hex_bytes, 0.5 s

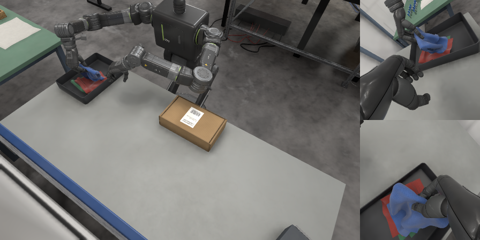R -495 913 1012, 28 91 31, -18 37 -91, 0, tips 20 41 125, 20 56 127, 8 49 127, -12 44 120, -28 49 109. L -288 881 911, -10 99 3, 96 10 -27, 40, tips 15 -19 124, 20 -74 126, 4 -74 125, -12 -75 122, -27 -77 109. Base. Camera 1883, 2 80 59, 100 -3 0

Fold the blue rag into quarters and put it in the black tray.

7479177D88578C49A1FFF8008008008008008008008008008008008008008008007FC7FD7FA7FD80381C948800800800800800800800800800800800800800800800800800800
